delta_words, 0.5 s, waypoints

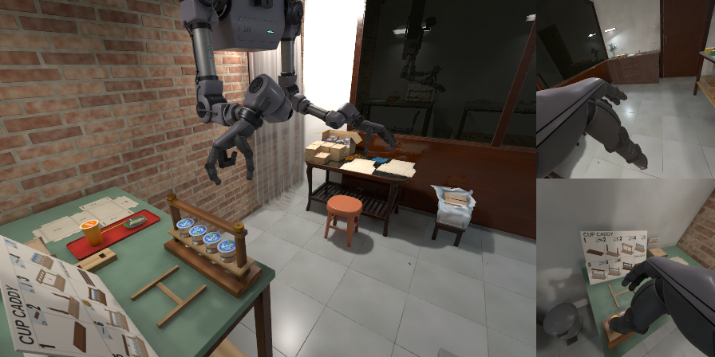R -92 233 540, 10 93 -36, -99 6 -13, 60, tips 15 9 124, 24 84 125, 5 84 125, -11 40 66, -27 38 59. L 490 330 1055, 17 87 -46, -97 23 6, 96, tips 15 12 123, 26 -105 124, 5 -106 125, -16 -106 122, -40 -102 103. Base. Camera 1380, -1 40 91, 100 3 0

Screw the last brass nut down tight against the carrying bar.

done
